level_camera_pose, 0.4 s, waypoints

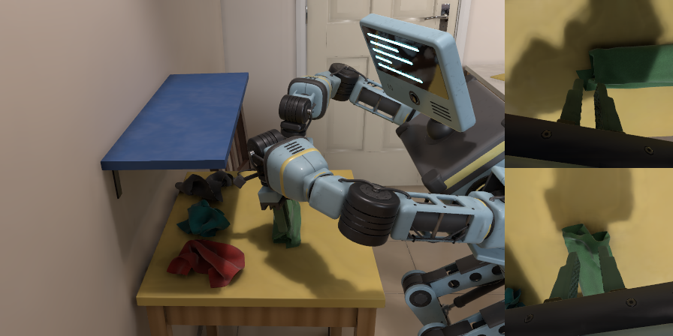R 77 644 1247, -8 100 0, 99 8 -6, 25. L 48 656 1028, 17 98 -3, 36 -3 93, 16. Base. Camera 715, -2 44 90, 100 5 0
R519661562492600500599508494025 L512664507517598497536497593016 B500500500

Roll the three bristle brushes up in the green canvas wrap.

R521661560489599500599511494020 L514662508505600499561498579012
